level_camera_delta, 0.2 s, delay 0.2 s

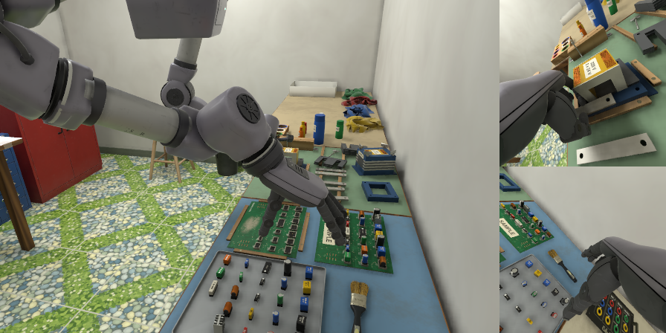R 77 317 461, 0 100 0, 100 0 0, 96, tips 15 -12 123, 26 105 124, 5 106 125, -16 106 122, -40 102 103. L 84 513 1194, 3 100 5, -9 5 -99, 6, tips 15 -30 108, 22 -58 110, 5 -45 63, -12 -43 55, -28 -40 51. Base. Camera 1316, -1 40 92, 100 2 0

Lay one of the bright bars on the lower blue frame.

R500500500t500500500 L500501500500500500502t500501500i500498500m500500500r500500500l500500500 B500500500
